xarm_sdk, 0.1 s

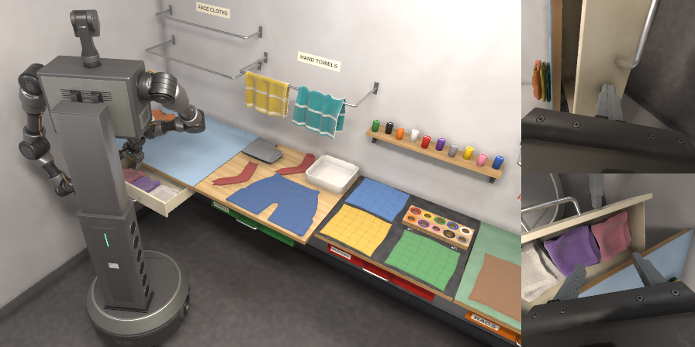R 314 42 852, 32 34 -88, 44 77 46, 80. L 273 144 708, 72 -48 -49, -42 25 -87, 0. Base. Camera -1397 -761 2112, 80 6 -60, 9 -100 3
right.set_servo_cartesian([314.2, 42.0, 852.1, 152.8, 5.5, 147.3])
right.set_gripper_position(622)
left.set_servo_cartesian([272.8, 144.0, 707.8, -119.4, -1.5, -122.9])
left.set_gripper_position(0)
base.move(0.0, 0.0, 0.0)

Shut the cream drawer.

right.set_servo_cartesian([311.9, 21.8, 854.7, 152.8, 5.5, 147.3])
right.set_gripper_position(630)
left.set_servo_cartesian([304.0, 124.3, 707.6, -118.8, -1.4, -122.9])
left.set_gripper_position(11)
base.move(0.2, 0.0, 0.0)
